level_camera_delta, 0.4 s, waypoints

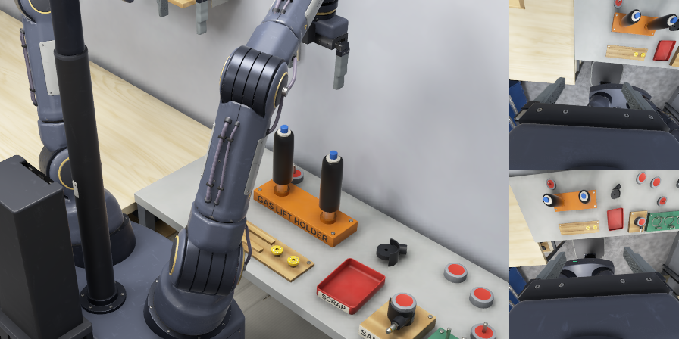R 126 756 1392, 0 100 0, 72 0 -70, 110. L -144 742 1590, 0 100 0, 72 0 -70, 110. Base. Camera 1240, 1 58 81, 100 -1 0

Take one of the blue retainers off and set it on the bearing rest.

R520570540500500500462 L510590520500500500456 B500500500
